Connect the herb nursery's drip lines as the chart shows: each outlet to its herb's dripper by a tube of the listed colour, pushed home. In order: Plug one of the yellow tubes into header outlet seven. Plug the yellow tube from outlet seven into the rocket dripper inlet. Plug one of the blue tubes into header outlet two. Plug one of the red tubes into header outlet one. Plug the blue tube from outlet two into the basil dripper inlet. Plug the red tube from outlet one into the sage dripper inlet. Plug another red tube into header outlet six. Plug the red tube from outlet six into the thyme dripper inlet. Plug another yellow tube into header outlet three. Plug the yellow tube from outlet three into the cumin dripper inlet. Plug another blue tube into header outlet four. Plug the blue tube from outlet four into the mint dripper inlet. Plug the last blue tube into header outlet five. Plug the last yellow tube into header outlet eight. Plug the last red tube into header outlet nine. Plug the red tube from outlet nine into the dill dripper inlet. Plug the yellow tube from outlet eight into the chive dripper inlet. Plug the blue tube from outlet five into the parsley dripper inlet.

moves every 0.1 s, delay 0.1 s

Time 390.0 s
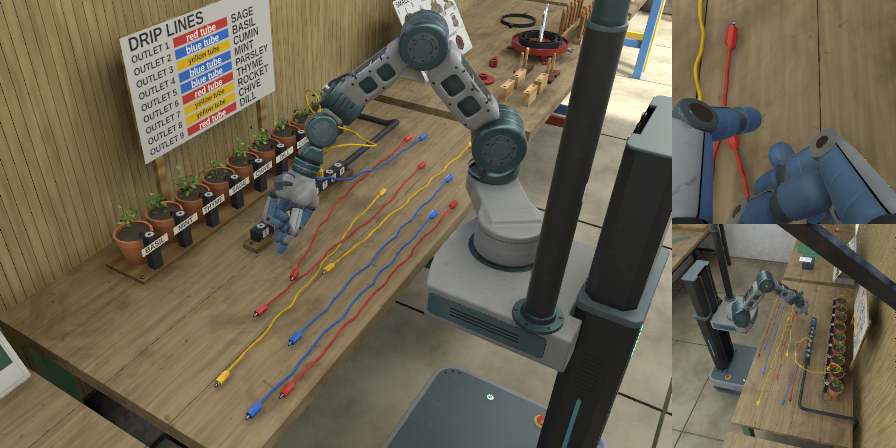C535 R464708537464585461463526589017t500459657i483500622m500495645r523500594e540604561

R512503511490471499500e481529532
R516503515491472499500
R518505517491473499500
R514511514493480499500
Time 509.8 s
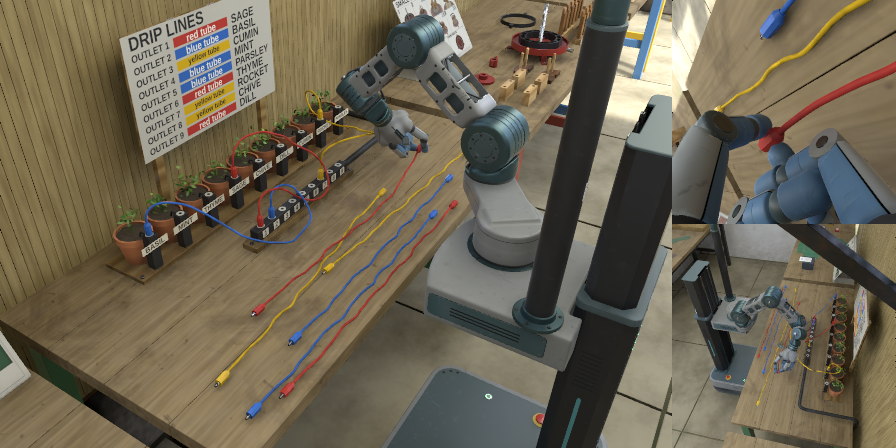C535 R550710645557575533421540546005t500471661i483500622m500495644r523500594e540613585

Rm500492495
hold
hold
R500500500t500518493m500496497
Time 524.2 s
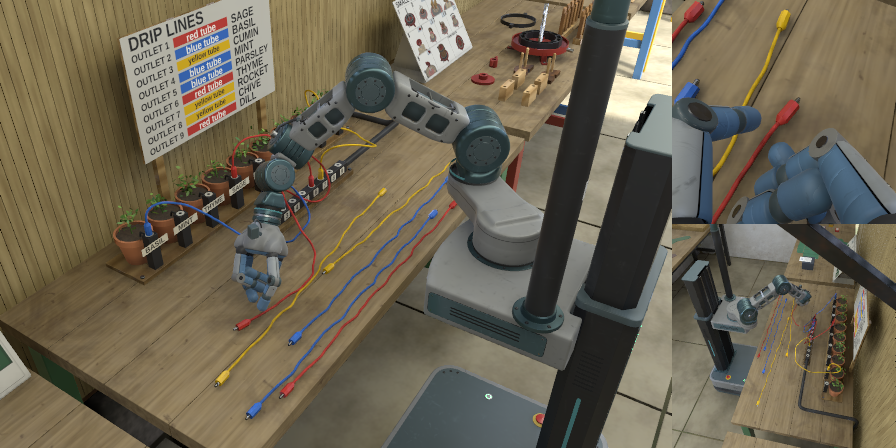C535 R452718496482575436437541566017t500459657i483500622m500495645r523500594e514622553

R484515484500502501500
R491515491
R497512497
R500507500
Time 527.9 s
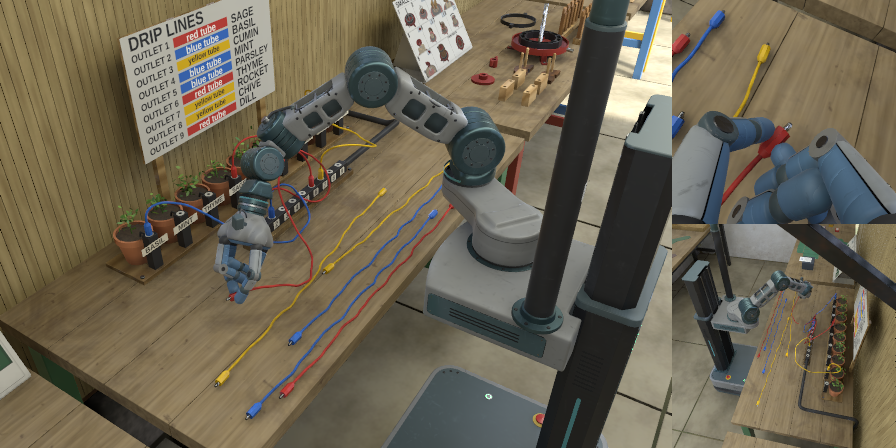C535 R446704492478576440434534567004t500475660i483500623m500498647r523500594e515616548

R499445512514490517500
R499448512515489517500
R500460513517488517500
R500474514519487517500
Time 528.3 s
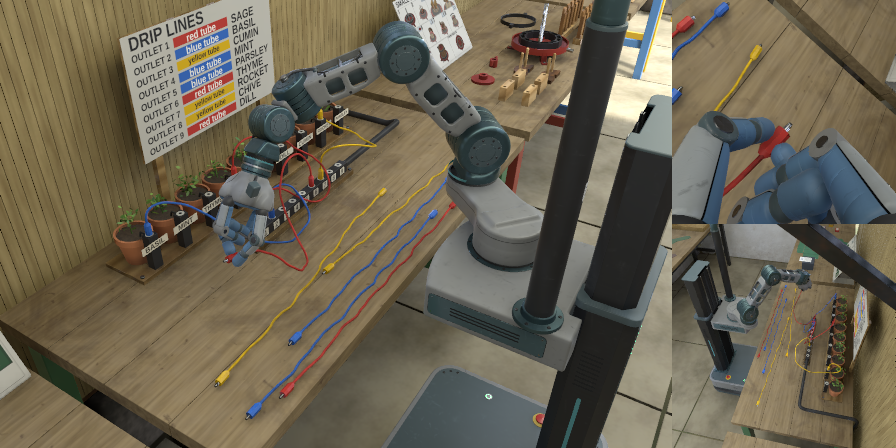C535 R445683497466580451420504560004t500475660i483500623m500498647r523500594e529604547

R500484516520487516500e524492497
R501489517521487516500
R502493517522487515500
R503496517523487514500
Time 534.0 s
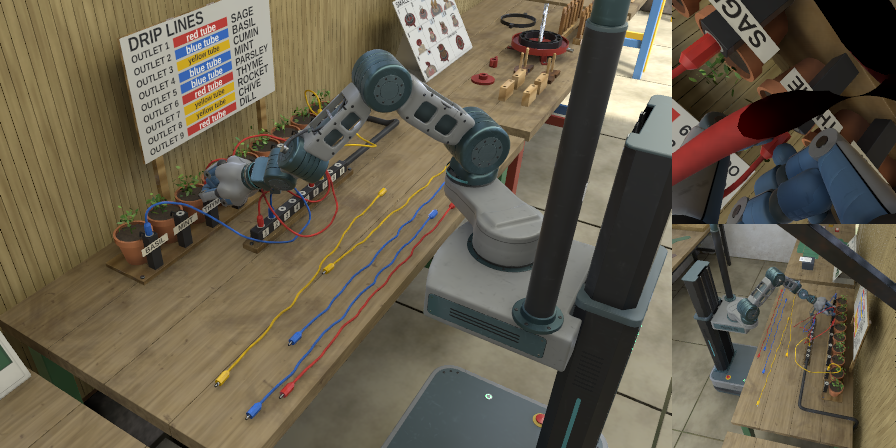C535 R421694569426547548449507414004t500477659i483500623m500500648r523500594e519616539

hold
R500502500
hold
hold
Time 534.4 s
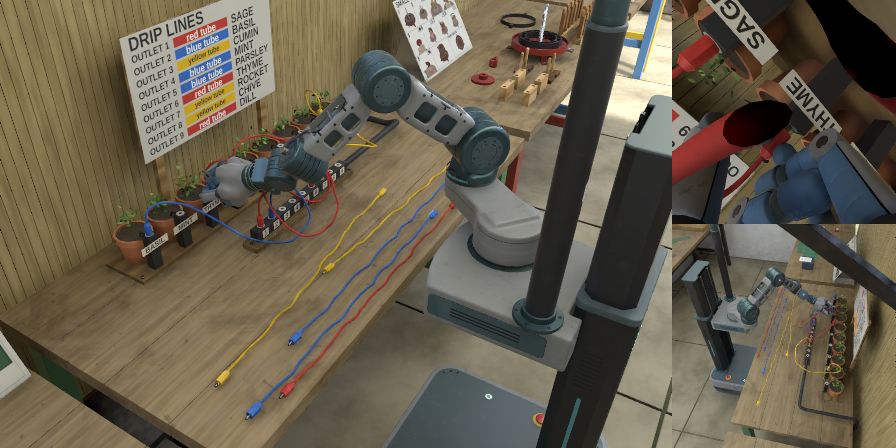C535 R421695569426547548449507414004t500477659i483500623m500500648r523500594e518616538

R500505500
R500508500
R500510500
R500512500
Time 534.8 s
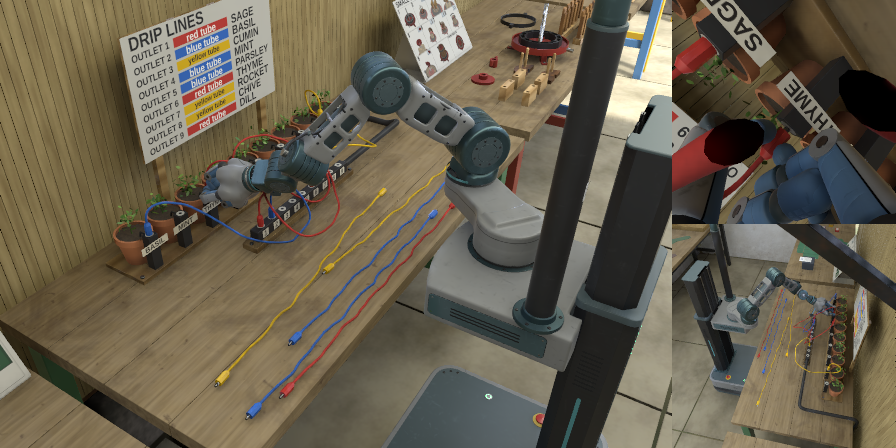C535 R421696569426547548449507414004t500477659i483500623m500500648r523500594e518617538

R500512500
R499508500
R500502500
R500498500
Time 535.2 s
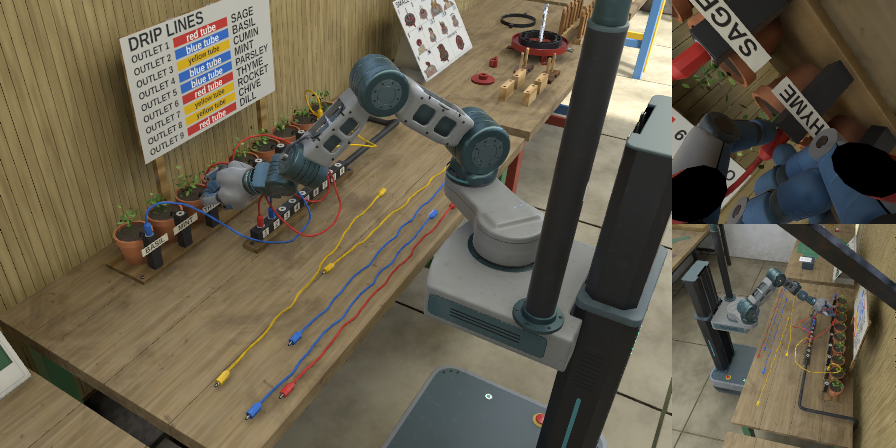C535 R421697569426546548449507414004t500477659i483500623m500500648r523500594e517618538

hold
R499498500
hold
hold
Rt500493498m500489492
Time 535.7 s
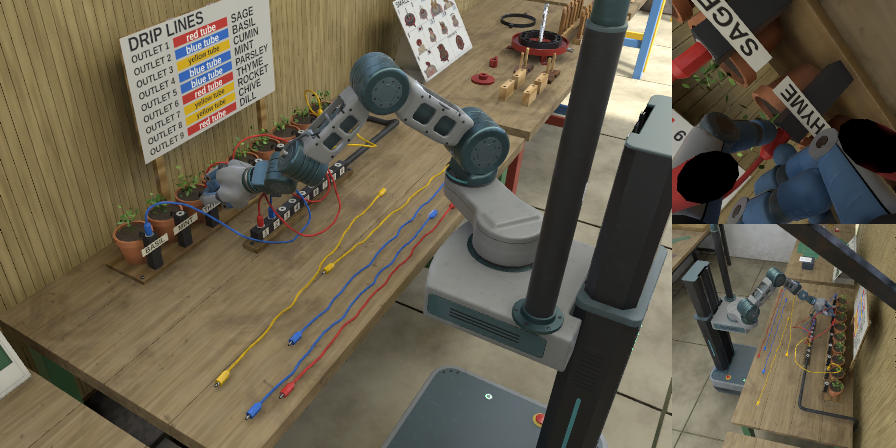C535 R421697569426548548449507414004t500477658i483500623m500500649r523500594e518617538

hold
Rt500493498
Rt500493497m500490492
Rt500492497m500490491
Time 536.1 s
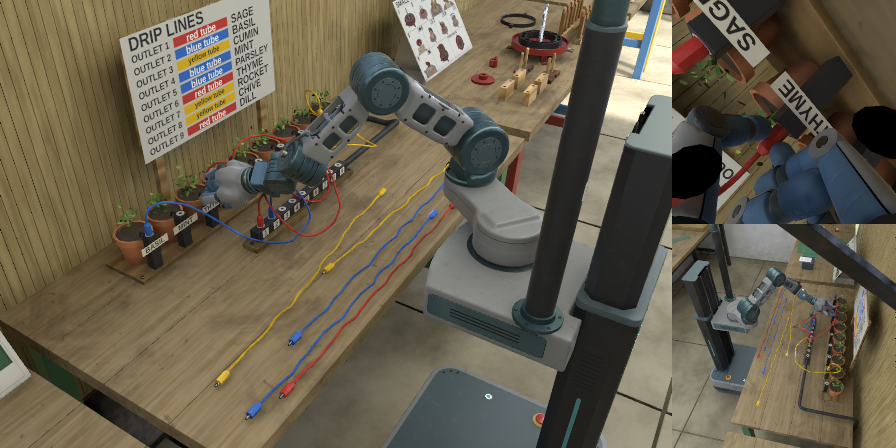C535 R421696568426547547449507414007t500470657i483500622m500496646r523500594e517617538

Rt500487500
R502500503t500489503
Rt500494503m500490491
hold
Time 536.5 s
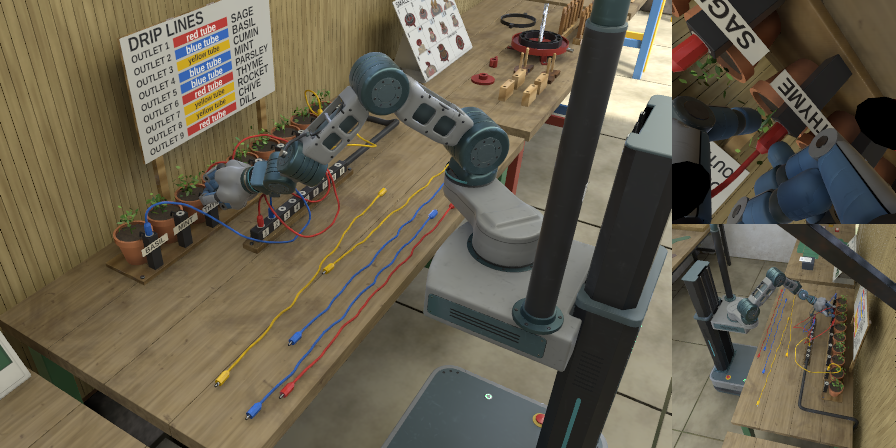C535 R420696568426547547450507414018t500458656i483500622m500494645r523500594e517617538

hold
hold
R508498498
R514495492
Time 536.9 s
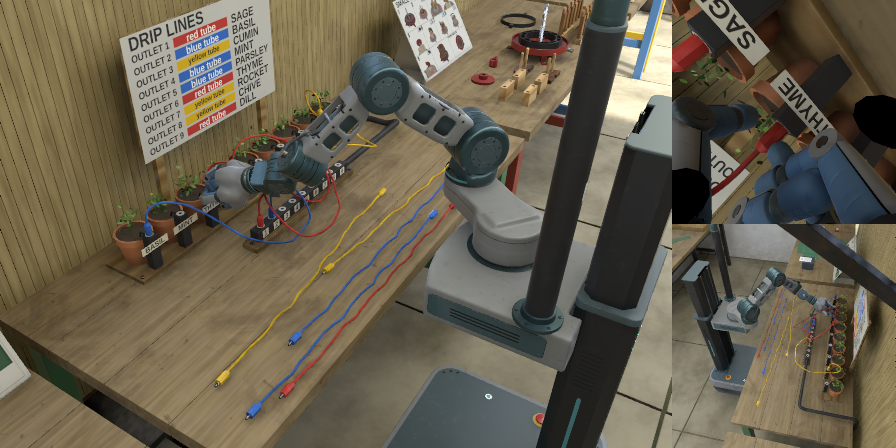C535 R420696568426547547450507414019t500456657i483500622m500494645r523500594e518617538

R519492484t500501500m500494494
R520489476t500502500m500498497
R519483468m500499498e521490485
R519478464m500499499e522489484
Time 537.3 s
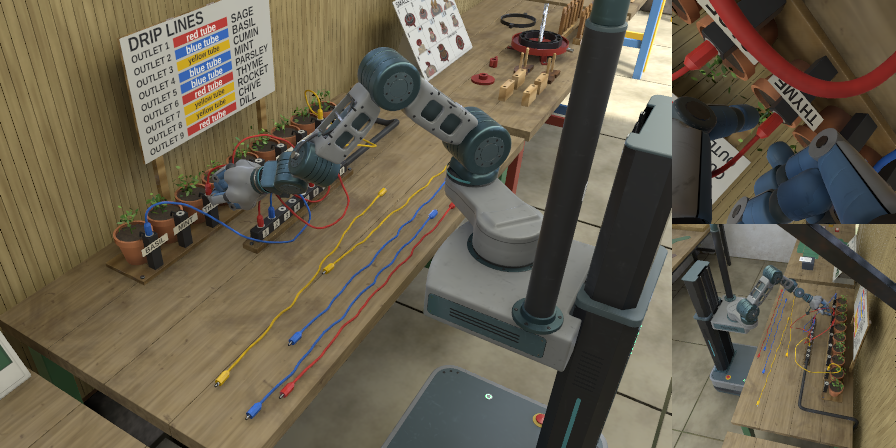C535 R428693562426547548449507414018t500457657i483500622m500494644r523500594e523613535

R523474464t500501500e523483485
R527472468500501499500
R534471480499504498500
R538473495498509497500
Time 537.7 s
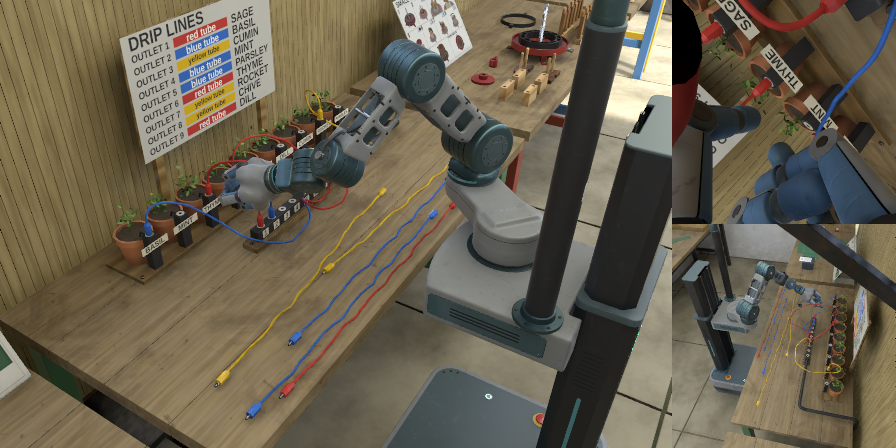C535 R437683548426548547449507414017t500459657i483500622m500495644r523500594e533606529

R533484519497515495500
R525495539496520494500
R522500550495523493500
R524500549494524493500
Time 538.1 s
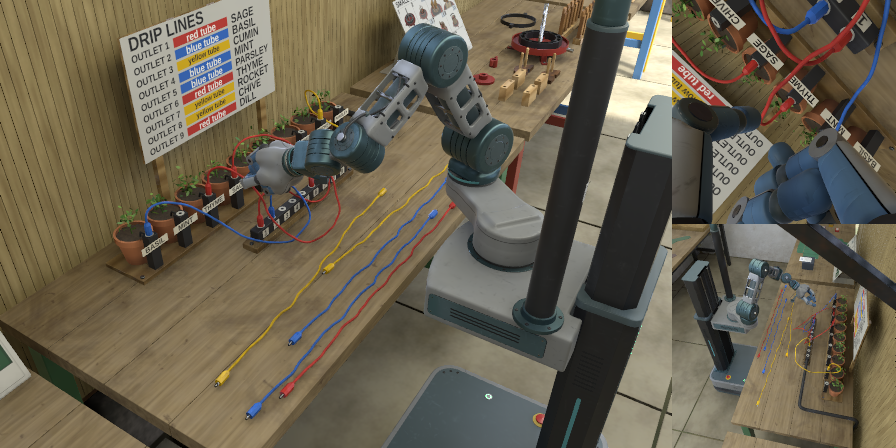C535 R451675554439554558434507425017t500459657i483500622m500495644r523500594e540600531

R527499547494524493500
R530499546495524492500
R533499544495524492500
R535498541494525493500e493504513
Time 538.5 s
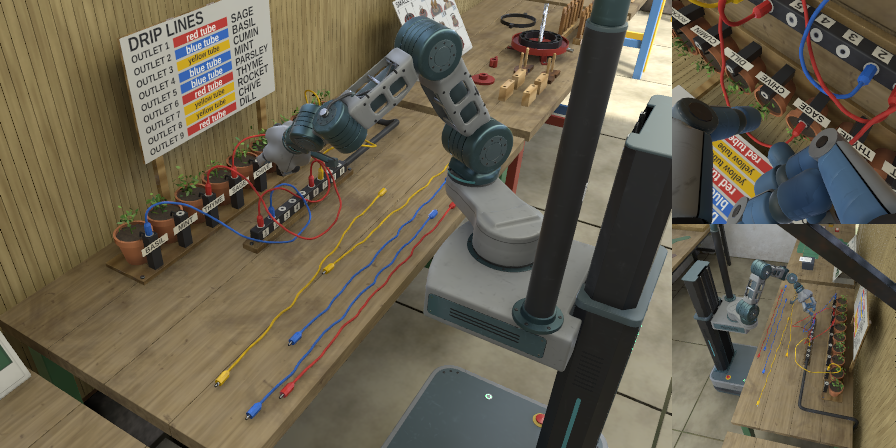C535 R463675574467564569414509450017t500459657i483500622m500495644r523500594e539599537

R538499538494526492500
R541500537494526492500
R542501533494526492500
R544502530494527492500
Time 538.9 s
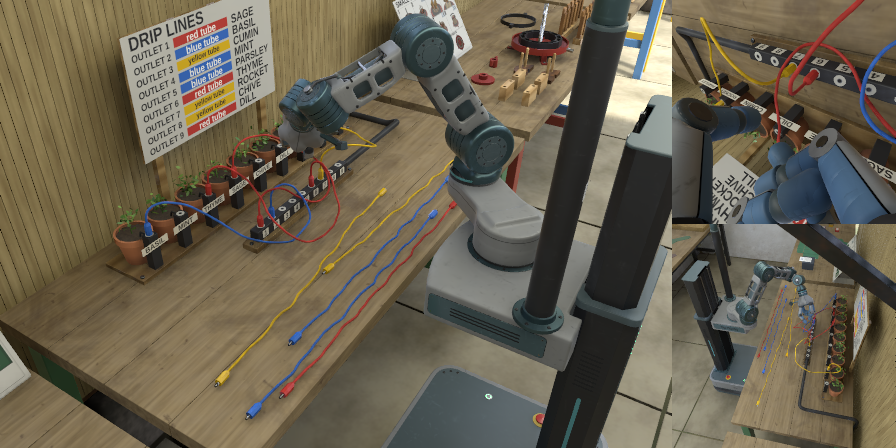C535 R480675591500572569403516483017t500459657i483500622m500495644r523500594e536600543

R546506526494527491500
R545511523494527491500e483503517
R542522519494525492500e483504518
R538533514495523493500e484513520
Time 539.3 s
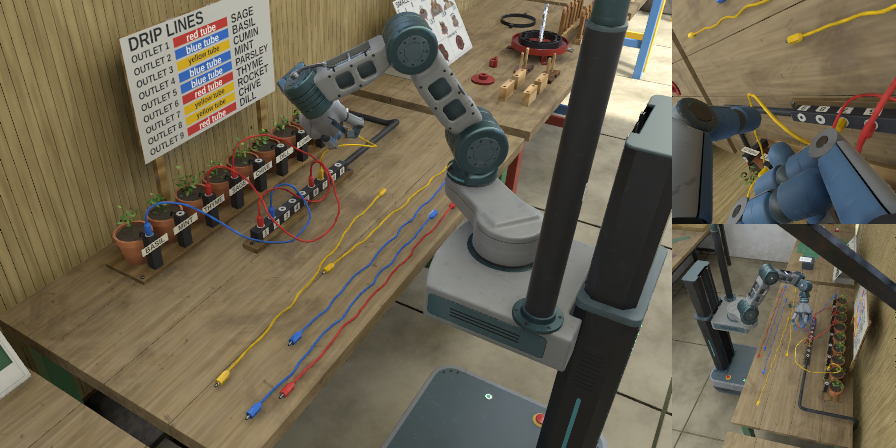C535 R500678602534576556406528519017t500459657i483500622m500495644r523500594e531601550

R534541510495520494500
R529545508496518495500
R522546506496514496500
R515544504497509498500
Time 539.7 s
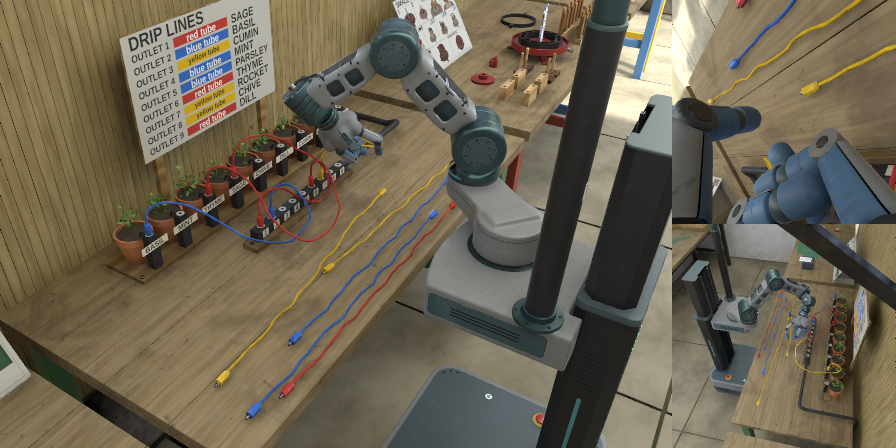C535 R515694606555575537419538544017t500459657i483500622m500495644r523500594e525608559

R509536502498505499500
R504527501
R499515500
hold
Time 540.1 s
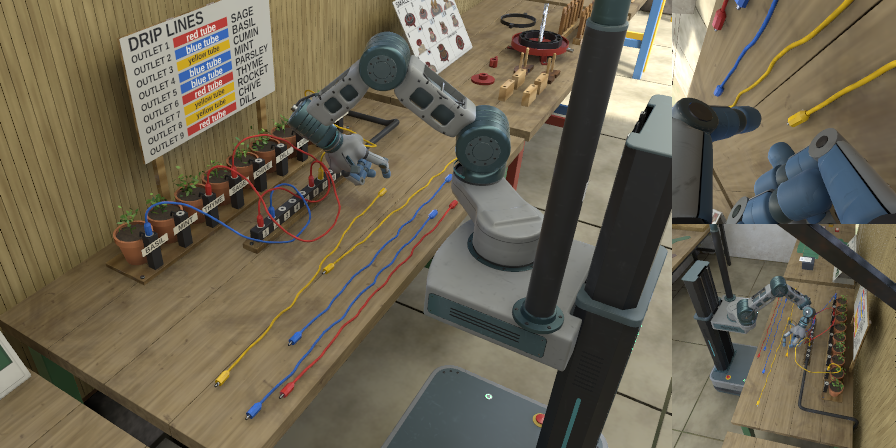C535 R519710607561574530424542550017t500459657i483500622m500495644r523500594e521616564

hold
hold
hold
R503510506500498501500
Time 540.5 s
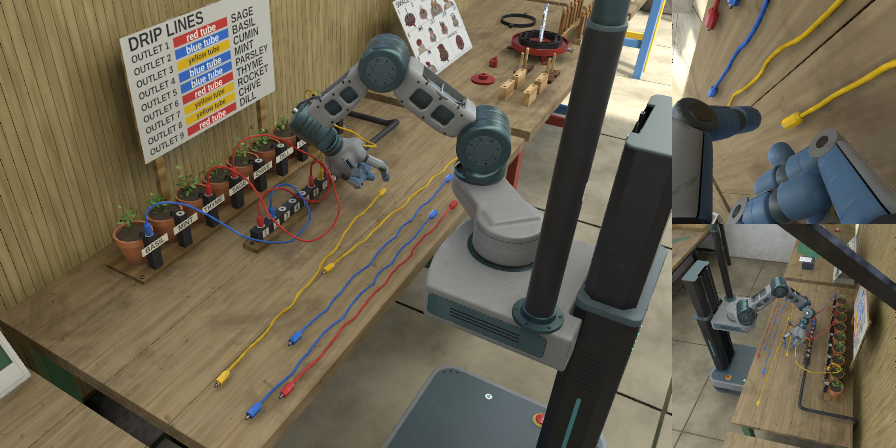C535 R519711607560574530424541550017t500459657i483500622m500495644r523500594e522617564

R505520511500497501500
R506525512
R503523509500498501500
R502520505
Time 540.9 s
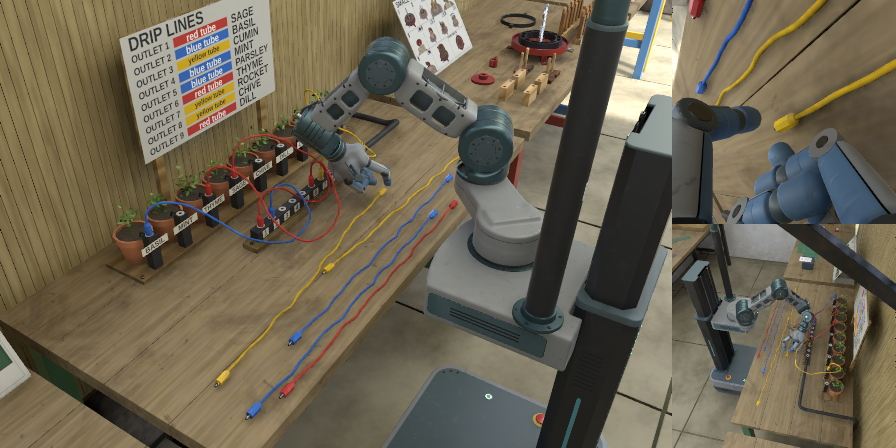C535 R521718610559575531423541548017t500459657i483500622m500495644r523500594e521620566

R501516502
R500510500
hold
Rm500498498
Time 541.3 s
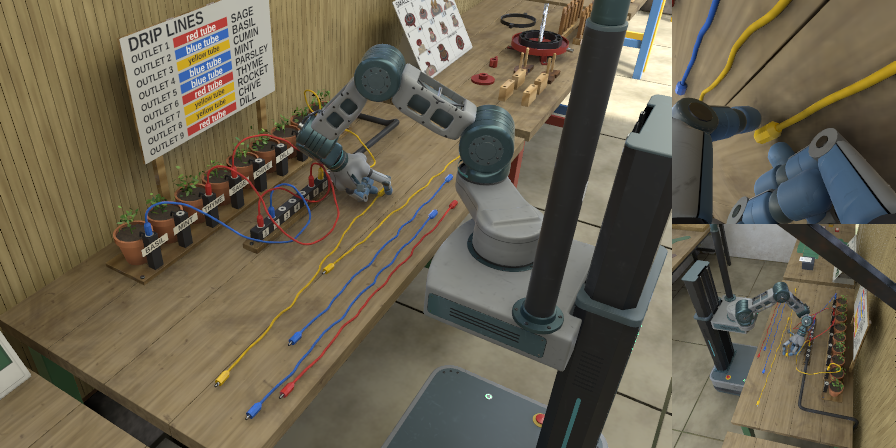C535 R521724612558575532422541547017t500459657i483500622m500494644r523500594e520624568

Rm500497498
Rm500495497
Rm500494496
Rm500493495
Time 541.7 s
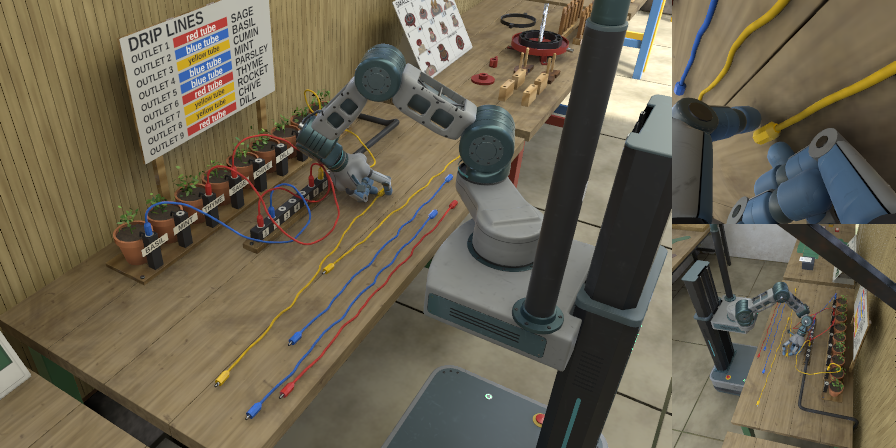C535 R521724612558575532422540547016t500459657i483500622m500494644r523500594e520623568

Rm500492494
Rm500492493
Rm500492492
Rt500504500m500494495
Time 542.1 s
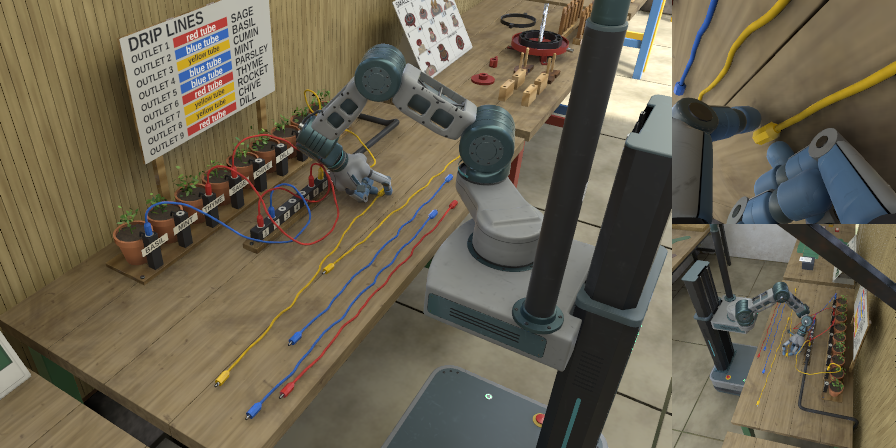C535 R521725612558575532422540547016t500459657i483500622m500493644r523500594e520623568

Rt500507503m500497497
Rt500507503m500499499
Rt500509502
Rt500513499m500497498
Rt500514498m500496496
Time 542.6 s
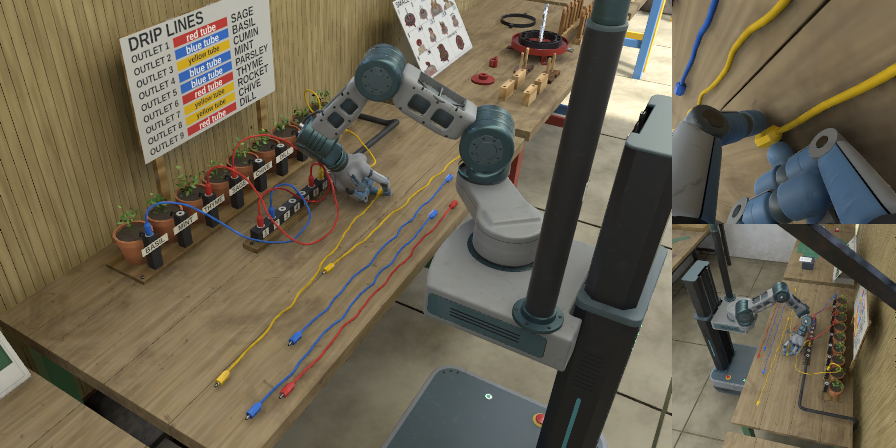C535 R521724612558575532422540547010t500466661i483500622m500494644r523500594e520623568

Rt500516497m500494495
Rt500518494m500493493
Rt500521492m500492493
R498503502t500522491m500491492
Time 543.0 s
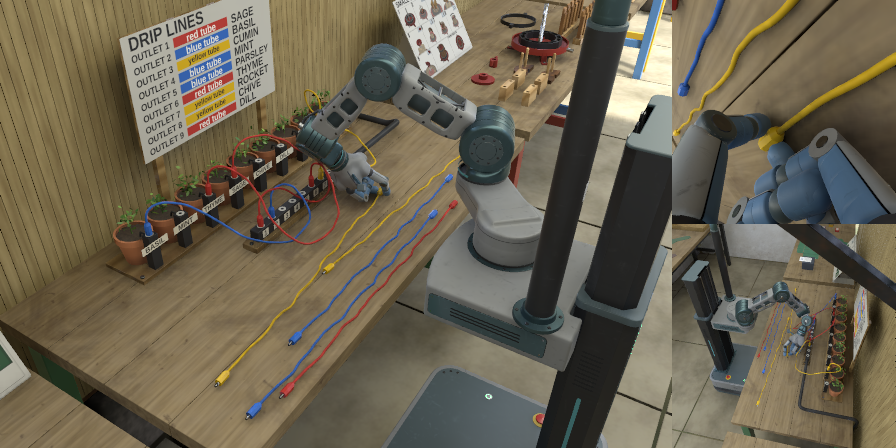C535 R522724611559575532422541547005t500470661i483500622m500494644r523500594e520623568

Rt500522491
hold
Rt500522491
hold
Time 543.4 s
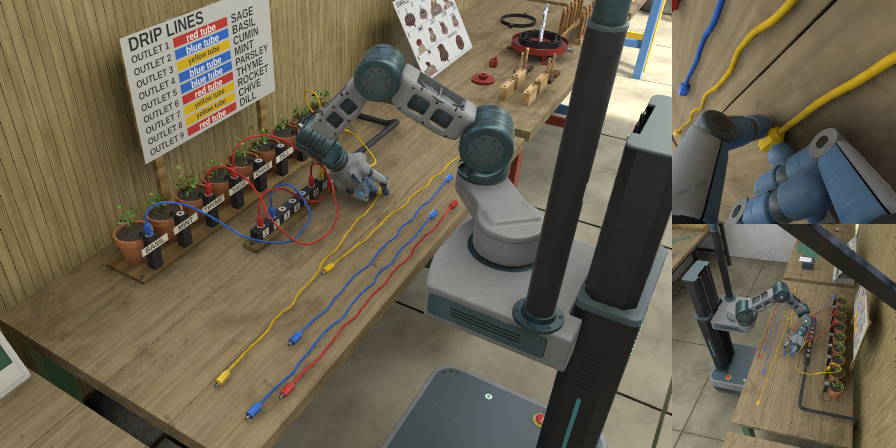C535 R522724611559574531422542547005t500471661i483500622m500495644r523500594e520624568

R498500501
R498490501
R500477501t500522490m500491492e511486497
R501464500m500490492e514480495
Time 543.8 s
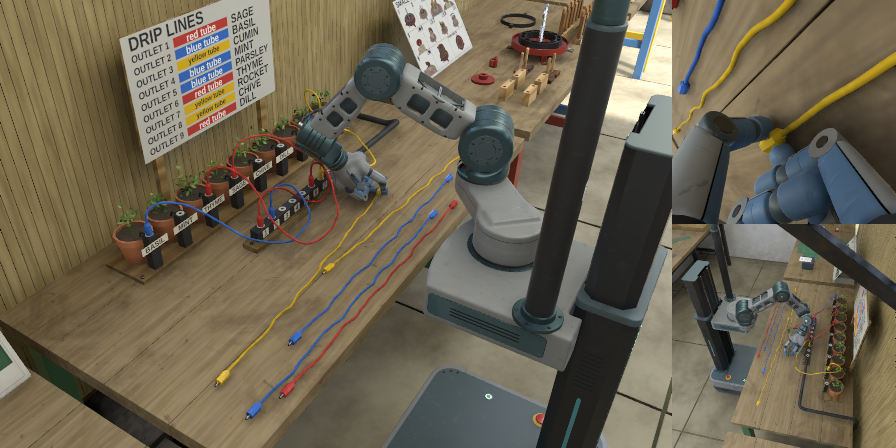C535 R521722612558575532422541547004t500474660i483500622m500497645r523500594e520622568

R500464500t500521490m500491493e511481495
R500478500t500521490
Rt500521490m500491494
Rm500492495
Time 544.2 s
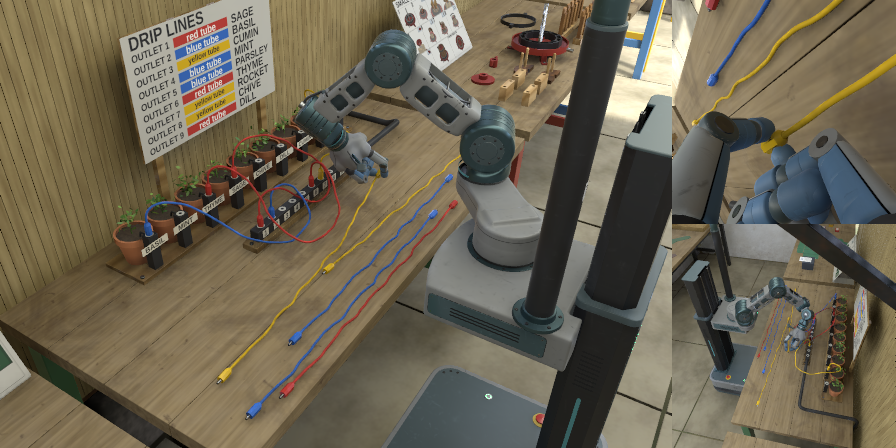C535 R521710612557576532421540547004t500475660i483500623m500498646r523500594e525615566

hold
hold
hold
hold
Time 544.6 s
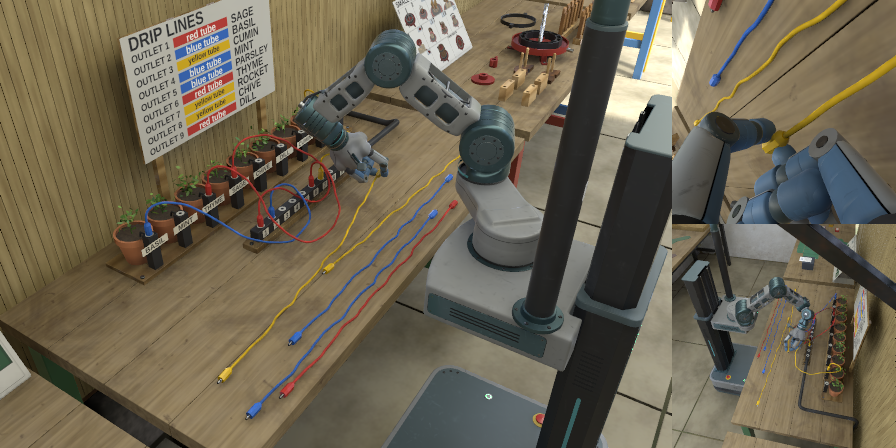C535 R521710612558575532421540547005t500476660i483500623m500499646r523500594e525615566

R500495494499504505500
R500489488498509512500
R501482483497513518500
R500479479495515521500
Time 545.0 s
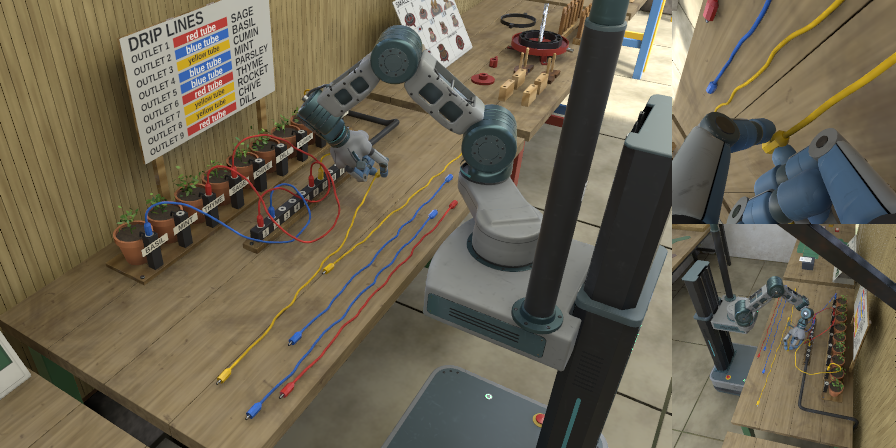C535 R521708609554580528422535551005t500476660i483500623m500500647r523500594e530612566

R500479476494517522500
R500479476494518523500
R498481477494518524500
R496483477494517524500
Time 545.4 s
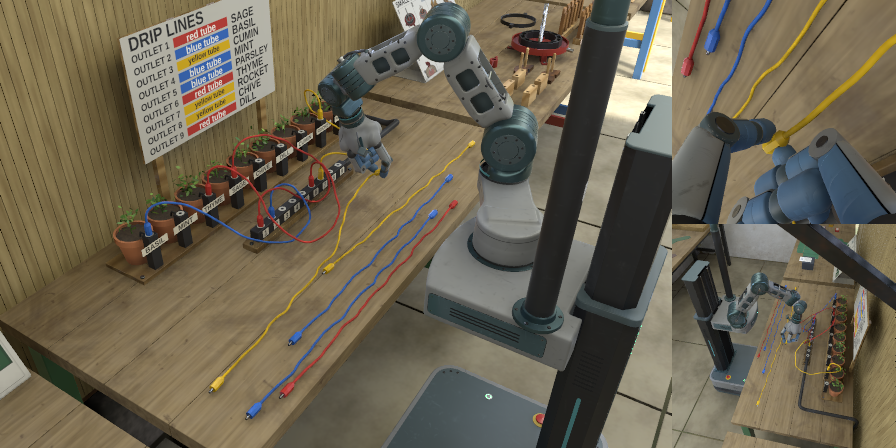C535 R520700600531594513428515567004t500476659i483500623m500500647r523500594e554601565

R492485477494517524500
R490488477494517524500
R488490478494517524500
R486493478493517524500
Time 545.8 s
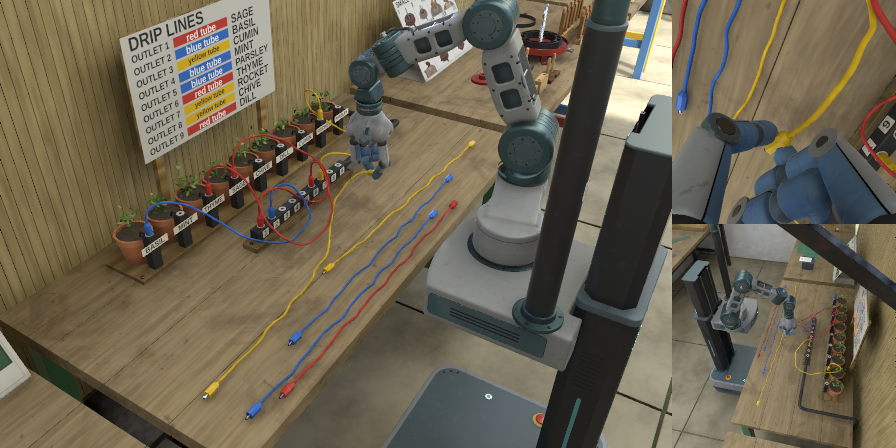C535 R517694590500600503444498583004t500478659i483500623m500501648r523500594e575594562

R483495479493517524500
R481497479494517524500
R480497479494517524500
R480498479494517524500
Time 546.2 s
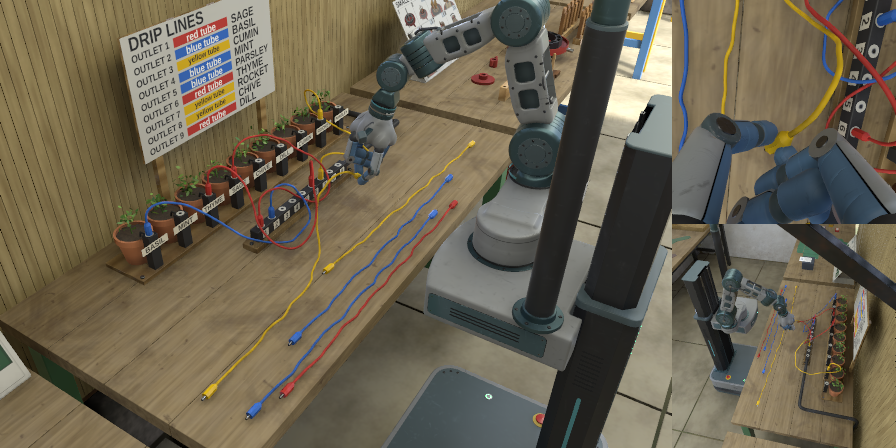C535 R509692581468595499468490594004t500479659i483500623m500501648r523500594e586592558

R479500482495517524500e510502489
R477502484495517524500e501505491
R474504488495517524500e490506495
R470507494495517523500e478511497
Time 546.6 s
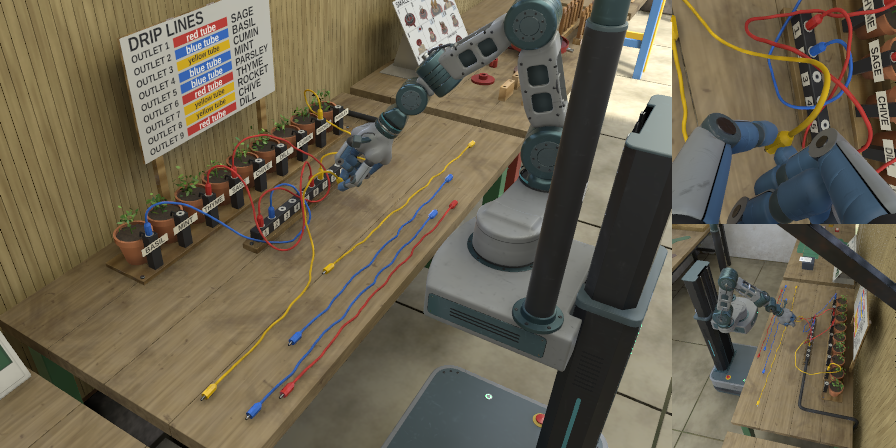C535 R499692574439579505496491600004t500479658i483500623m500502648r523500594e590592554

R466512500495517523500e465517499
R464514504495516523500
R462515506496513520500
R463515507498510514500
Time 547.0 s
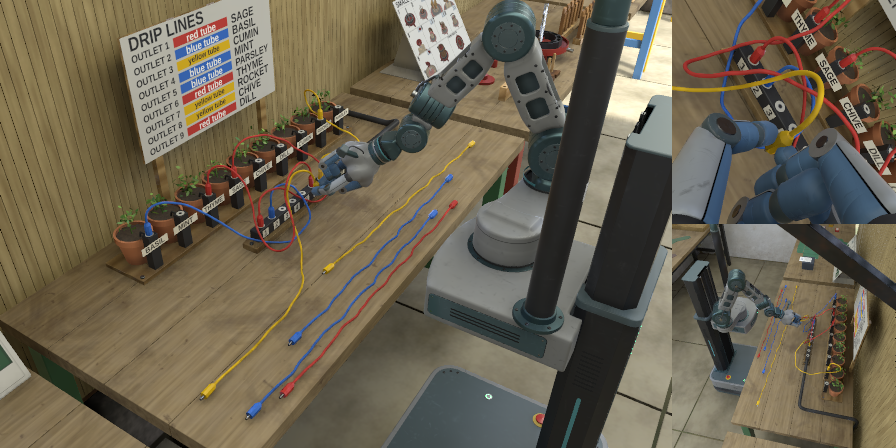C535 R485696573420557517522501598004t500479658i483500623m500502649r523500594e577598553

R466513507499506508500
R470511508500503504500
R475509508
R481507505
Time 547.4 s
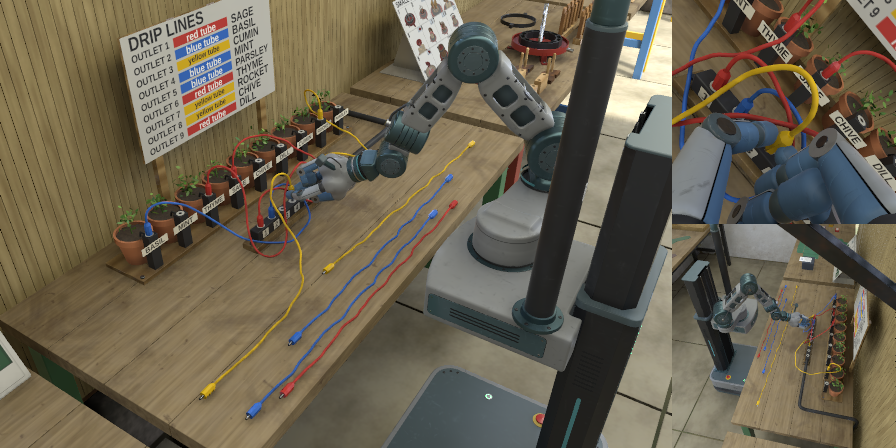C535 R471701577415546524530507595004t500479658i483500623m500502649r523500594e562609553

R489504502
hold
R500499500500500501500
hold
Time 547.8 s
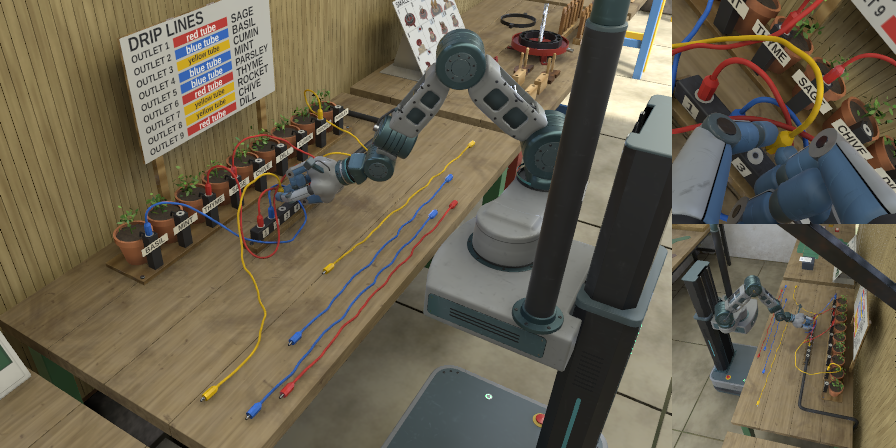C535 R466703578415546524531507595004t500479658i483500623m500502649r523500594e558611554

R500500500
hold
hold
hold
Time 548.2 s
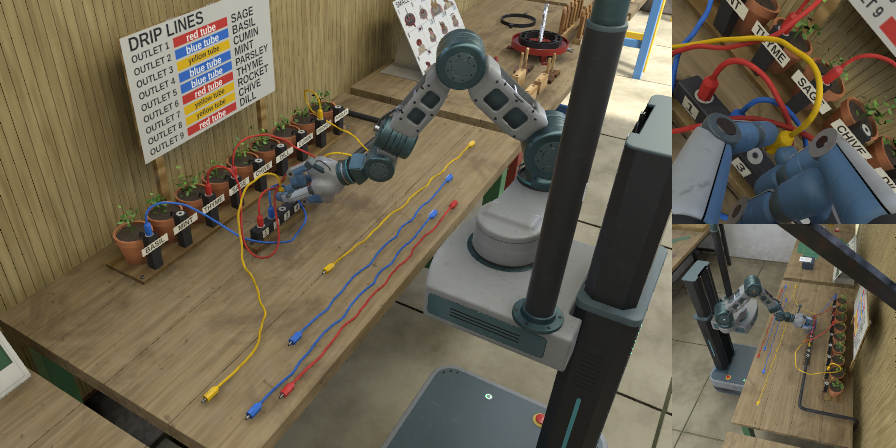C535 R466703578414545524531507595004t500479658i483500623m500502649r523500594e558611554

hold
hold
hold
hold
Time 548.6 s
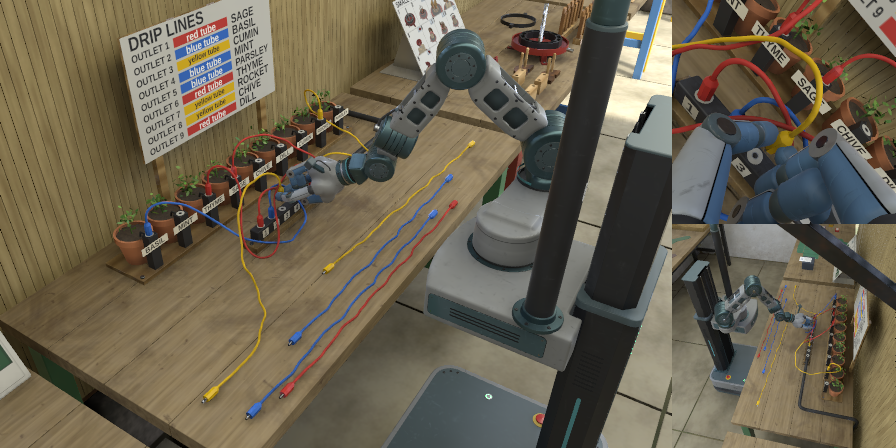C535 R466703578414545524531507595004t500479658i483500623m500502649r523500594e558611554

hold
R502505497501499499500
R503509494502498499500
R502509495
